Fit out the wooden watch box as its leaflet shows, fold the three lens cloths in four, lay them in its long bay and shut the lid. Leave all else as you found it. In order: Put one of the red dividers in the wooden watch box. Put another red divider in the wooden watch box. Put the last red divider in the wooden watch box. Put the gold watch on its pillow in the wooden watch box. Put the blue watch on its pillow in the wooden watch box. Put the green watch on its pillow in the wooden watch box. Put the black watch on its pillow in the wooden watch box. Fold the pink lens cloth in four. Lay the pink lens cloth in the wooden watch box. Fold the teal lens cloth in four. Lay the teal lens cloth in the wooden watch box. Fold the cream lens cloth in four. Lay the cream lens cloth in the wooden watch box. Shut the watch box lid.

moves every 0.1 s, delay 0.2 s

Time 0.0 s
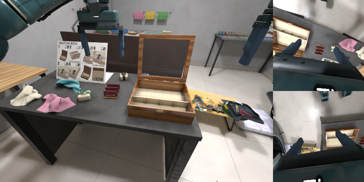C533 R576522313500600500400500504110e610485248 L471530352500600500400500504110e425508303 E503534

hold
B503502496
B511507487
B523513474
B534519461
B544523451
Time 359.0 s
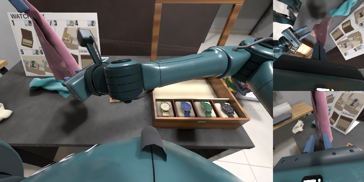C548 R453556315422541548553500585028e567537308 L438517325524597511458500591001e382502272 E506549

hold
hold
hold
hold
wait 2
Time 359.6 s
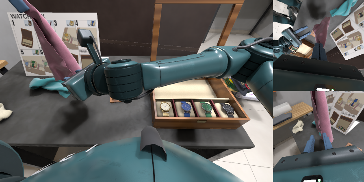C548 R453556315422541548553500585028e567537308 L438517325524597511458500591001e382502272 E506549

hold
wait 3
R498501501
R496502502
R494503503
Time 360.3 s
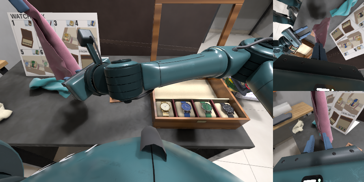C548 R453556315422541548553500585028e567537308 L438517325524597511458500591001e382502272 E506549

R494504504
R493504505
R492504504
R492504504
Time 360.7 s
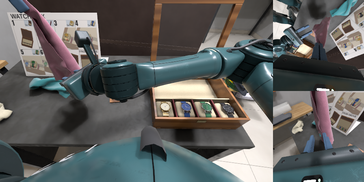C548 R450557316423541548553500585028e566538308 L438517325524597511458500591001e382502272 E506549

R493504505
R493504505e492500500
R493504504e492499500
R494503503
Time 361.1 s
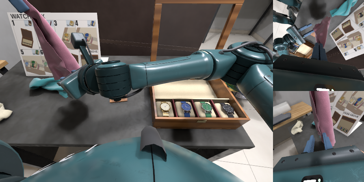C548 R447559318423541548553500585028e563539308 L438517325524597511458500591001e382502272 E506549

R496502502
hold
hold
hold
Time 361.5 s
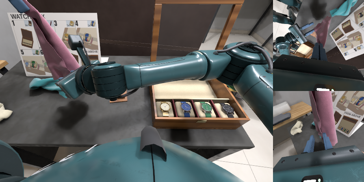C548 R445561320423541548553500585028e560539308 L438517325524597511458500591001e382502272 E506549

hold
hold
hold
hold
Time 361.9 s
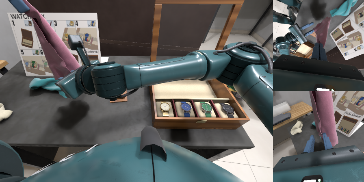C548 R445561319422541548553500585028e560540308 L438517325524597511458500591001e382502272 E506549

hold
hold
hold
hold
